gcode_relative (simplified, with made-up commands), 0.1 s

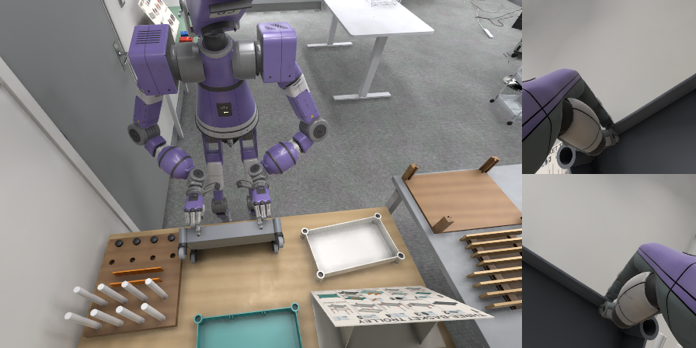R 421 -125 171, 83 0 -56, 56 0 83, 0, tips 15 43 123, 16 56 125, 6 44 68, -10 40 60. L 421 93 172, 84 -1 -55, -55 0 -84, 0, tips 14 -42 123, 16 -55 126, 7 -43 65, -10 -41 57. Base. Camera 851 45 989, -63 7 -77, 12 99 0

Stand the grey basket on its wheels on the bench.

T1 G91 G1 X5.7 Y0.1 Z-1.1 A0.4 B3.1 C0.0 S0.0
T1 M100 (thumb) -1.0 -0.3 0.6
T1 M100 (index) 0.2 -1.3 -0.6
T1 M100 (middle) 0.0 0.1 -1.8
T1 M100 (ring) 0.0 1.0 -1.4
T2 G91 G1 X5.9 Y0.1 Z-0.9 A0.0 B3.3 C-0.1 S0.0
